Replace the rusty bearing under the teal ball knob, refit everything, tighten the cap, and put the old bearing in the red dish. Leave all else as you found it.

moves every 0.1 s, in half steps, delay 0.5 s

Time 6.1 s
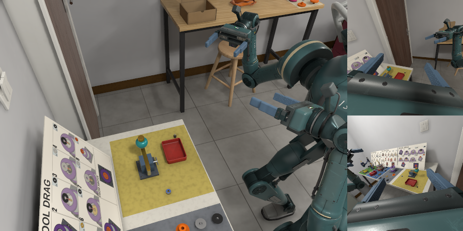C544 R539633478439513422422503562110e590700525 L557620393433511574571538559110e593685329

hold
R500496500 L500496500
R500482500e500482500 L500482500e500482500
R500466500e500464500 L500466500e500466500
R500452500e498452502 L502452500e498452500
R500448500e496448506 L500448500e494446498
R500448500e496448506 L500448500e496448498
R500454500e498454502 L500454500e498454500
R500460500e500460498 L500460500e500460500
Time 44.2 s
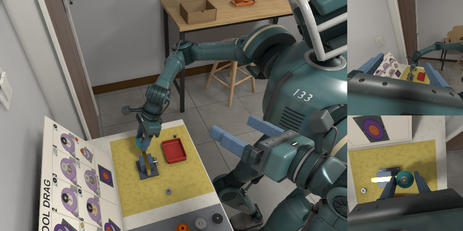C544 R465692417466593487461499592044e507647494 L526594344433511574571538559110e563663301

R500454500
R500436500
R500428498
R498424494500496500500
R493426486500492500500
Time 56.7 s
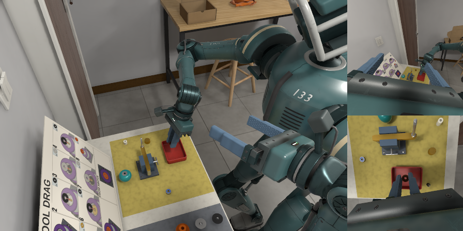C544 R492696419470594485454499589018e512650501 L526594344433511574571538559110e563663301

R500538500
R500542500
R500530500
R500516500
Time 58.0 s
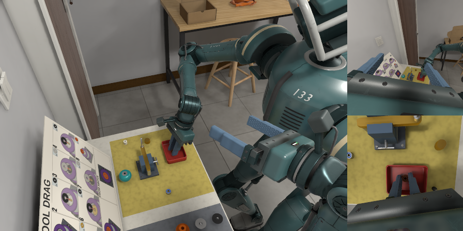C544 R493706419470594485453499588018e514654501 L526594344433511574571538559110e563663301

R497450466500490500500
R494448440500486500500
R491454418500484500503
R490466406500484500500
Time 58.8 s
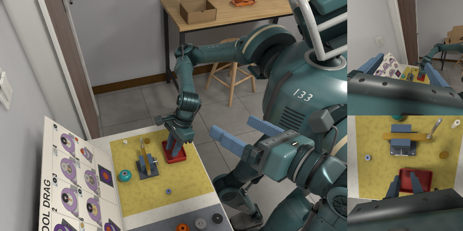C544 R492697410471594483447499584028e510652496 L526594344433511574571538559110e563663301

R493538430498486502500
R496542460500490500500
R499534484500494500500
hold
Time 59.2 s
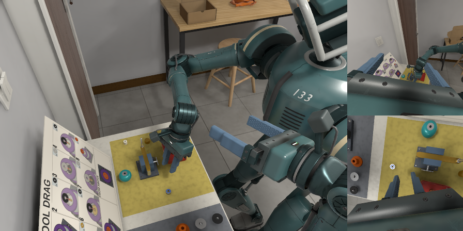C544 R489694389474594479437499577031e503652477 L526594344433511574571538559110e563663301

R500504500
hold
hold
hold
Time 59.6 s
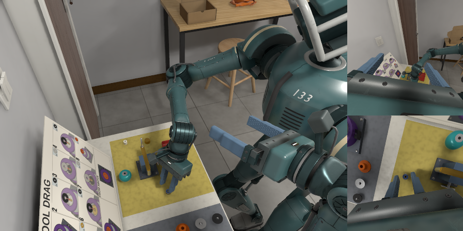C544 R488701377475594477430499572031e502654464 L526594344433511574571538559110e563663301

R502512500
R502522502
R502526502
R500522502
hold
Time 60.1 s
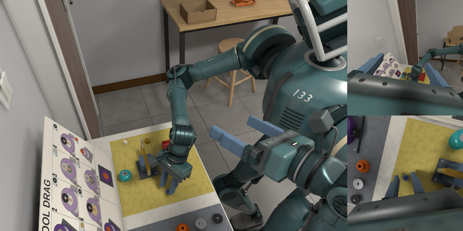C544 R488702377475594477430499571031e502655464 L526594344433511574571538559110e563663301

R500504500
hold
hold
R500500500498500500483
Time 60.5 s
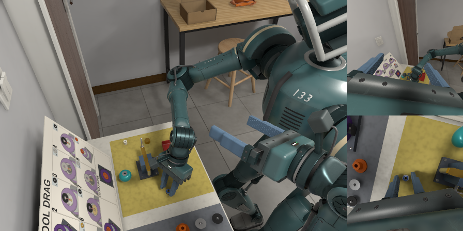C544 R488706377475594477430499571031e503657464 L526594344433511574571538559110e563663301

hold
hold
hold
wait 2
R498486504500502500500
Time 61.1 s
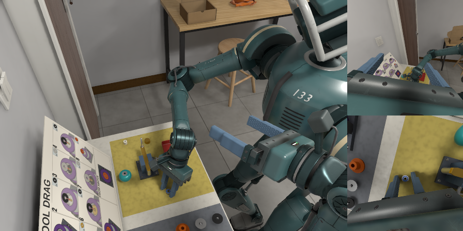C544 R488707377475594476430499571031e503658465 L526594344433511574571538559110e563663301

R494462510502506500500
R483438527502512500500
R470424547500518500500
R459424568500522500500
R453430578502522500500
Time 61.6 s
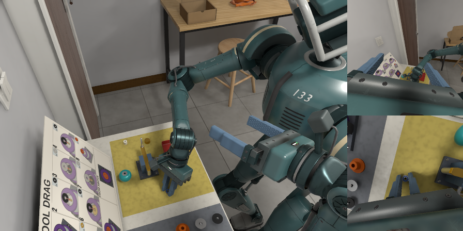C544 R488707377475594476430500571018e503658465 L526594344433511574571538559110e563663301

R449438584502522500500
R447446586500522500500
R444454588500522500500
R444466590500522500500
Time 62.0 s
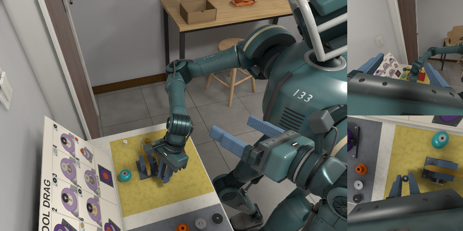C544 R484694384473594478437500578018e502653469 L526594344433511574571538559110e563663301

R451486578500518500500
R468510553500514500500
R483520529
R492514510
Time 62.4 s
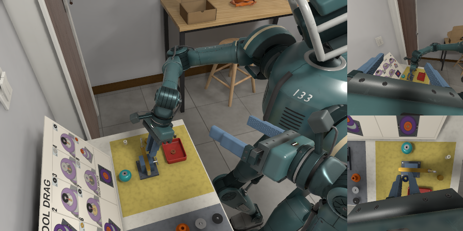C544 R474681402470594483451500587018e502646482 L526594344433511574571538559110e563663301

hold
hold
hold
hold
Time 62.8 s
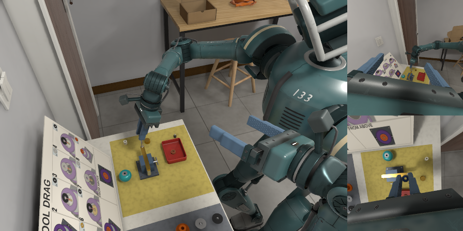C544 R465680416468594486461500592018e505643492 L526594344433511574571538559110e563663301

hold
R502500500
hold
hold
R500500500
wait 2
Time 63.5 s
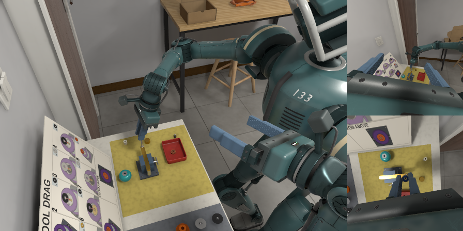C544 R465681416468594487461500592018e505644493 L526594344433511574571538559110e563663301

R500506500
R500510498
R500514500
R500512500
R502510500
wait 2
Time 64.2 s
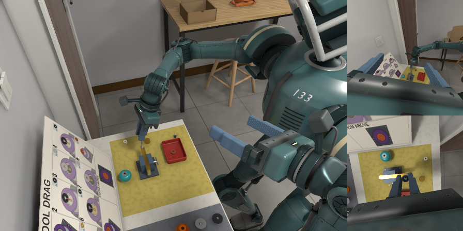C544 R465682416468594487461500592018e506644493 L526594344433511574571538559110e563663301

R500516500
R500530500
R500538500500502500500
R500534500
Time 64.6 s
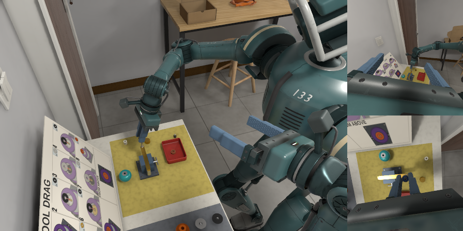C544 R465683416468594487461500592018e506645494 L526594344433511574571538559110e563663301

R500528500
R500520500
hold
hold
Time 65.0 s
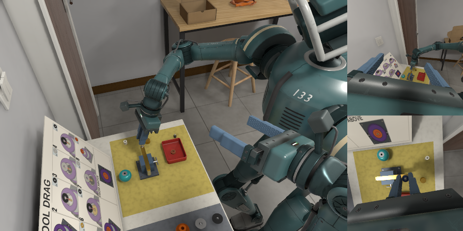C544 R465688416468594487461500592018e506646494 L526594344433511574571538559110e563663301

hold
R500502500500500500510
hold
hold
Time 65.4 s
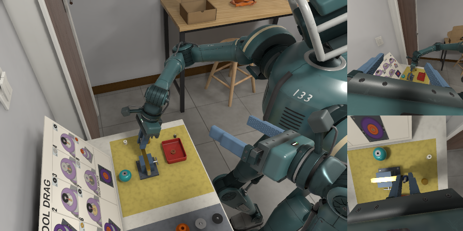C544 R465693416467594487462500593018e507648494 L526594344433511574571538559110e563663301

hold
R500486500e496486500
R500462500
R494434504500498500500
R488416510
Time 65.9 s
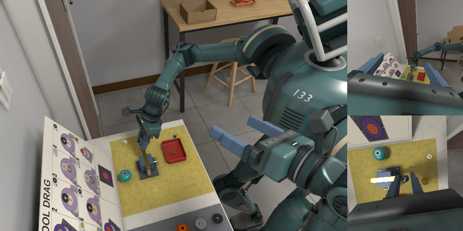C544 R465693416467594487462500593028e507649494 L526594344433511574571538559110e563663301

R471432525500498500500
R450472542500496500500
R438520553500496500497
R440556550
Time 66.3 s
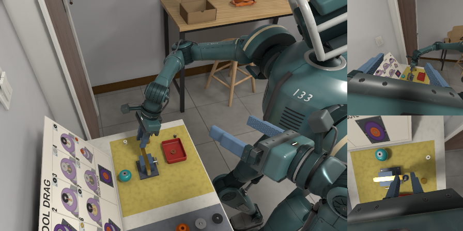C544 R465688416468594487462500593028e506646494 L526594344433511574571538559110e563663301

R452578542500498502500
R461586534
R475580523500498502500
R486564513
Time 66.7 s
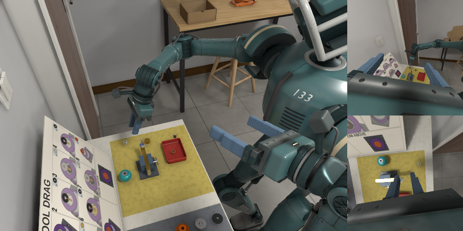C544 R457678423468594486460500592028e506641496 L526594344433511574571538559110e563663301

R494540504
R498516500
R500504500
hold
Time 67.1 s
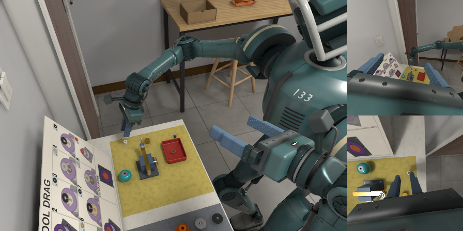C544 R448693431468594486459499591025e509645499 L526594344433511574571538559110e563663301

hold
R500514500
R500530500
R500534500
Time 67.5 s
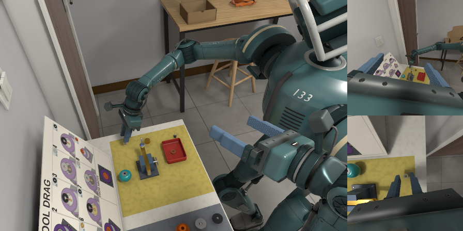C544 R446700432467593486458499591025e510648499 L526594344433511574571538559110e563663301

R500526500
R500516500
hold
hold
hold
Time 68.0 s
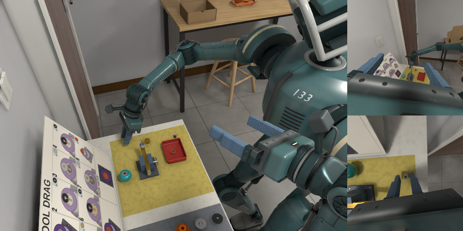C544 R446704432467594486458499591025e510649499 L526594344433511574571538559110e563663301

hold
R500500502
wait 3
R498500500500500500485
hold
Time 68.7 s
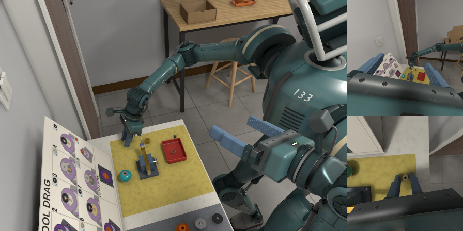C544 R446707432467593486458499591025e511651498 L526594344433511574571538559110e563663301

hold
hold
hold
hold
R502488500
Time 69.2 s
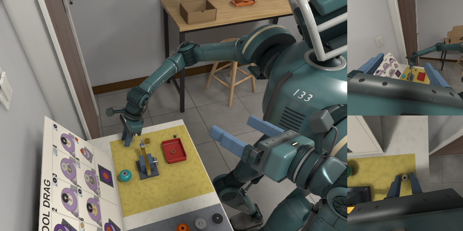C544 R446707433467593486458499591020e511651499 L526594344433511574571538559110e563663301

R502466500
R504442498
R510424492500502500500
R519414483
R529412477500502500500
R539420468500502498500
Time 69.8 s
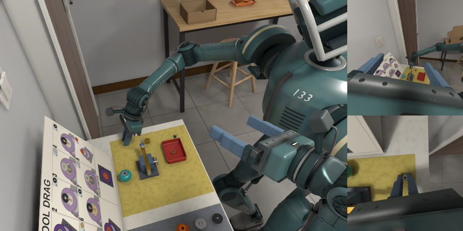C544 R446706432467593486458499591013e511651499 L526594344433511574571538559110e563663301

R548430460500504498500
R556450454e485480483
R562476449500502500500
R550502460
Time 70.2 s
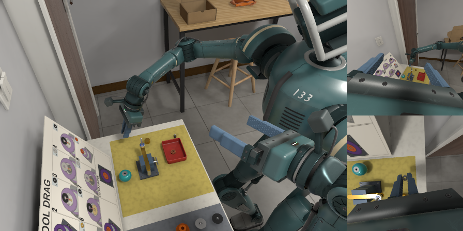C544 R448692431467593486459499591013e509646500 L526594344433511574571538559110e563663301

R531522475
R512526490
R504516496
hold
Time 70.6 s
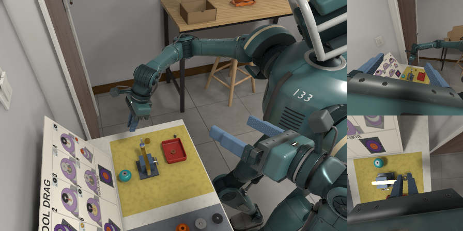C544 R458677423467593486461500592013e507641497 L526594344433511574571538559110e563663301

hold
R500500502500502500500
hold
hold
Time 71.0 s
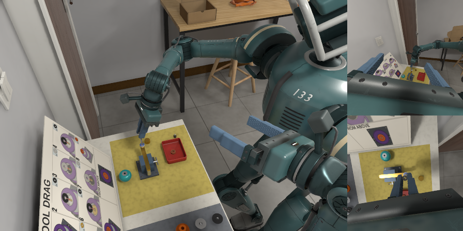C544 R465680417467593487461499592013e506643494 L526594344433511574571538559110e563663301

R498506500
R498512498
R498514498
R500512500
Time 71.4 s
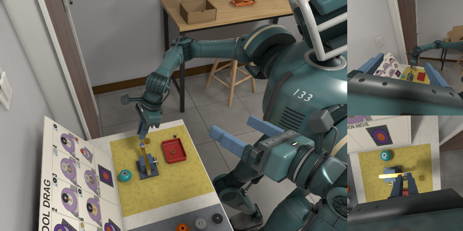C544 R466681417467593487462500593013e506643494 L526594344433511574571538559110e563663301

hold
R500502500
hold
hold
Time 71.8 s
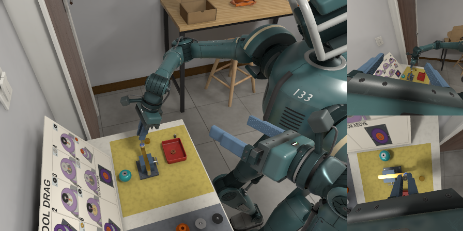C544 R465682417467593487462500593013e506643494 L526594344433511574571538559110e563663301

R500520500
R500538500
R500540500
R500528500
R500514500
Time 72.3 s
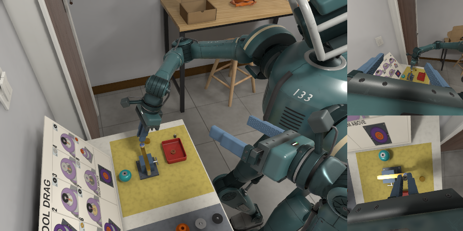C544 R465683417467593487462500593013e506644494 L526594344433511574571538559110e563663301

hold
hold
R500500500
R500500500500500500510
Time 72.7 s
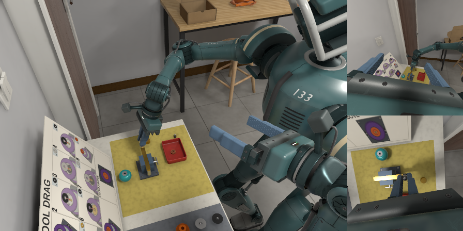C544 R465690417467593487462500593013e507646494 L526594344433511574571538559110e563663301

hold
hold
hold
R500496500
R500478500500498500500
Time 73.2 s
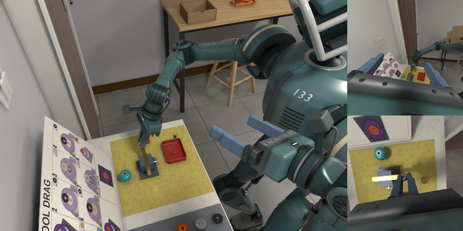C544 R465691417467593487462500593013e507647494 L526594344433511574571538559110e563663301

R498454496500496500508
R491432484500496500500
R483428469500494500515
R470454447500492500500
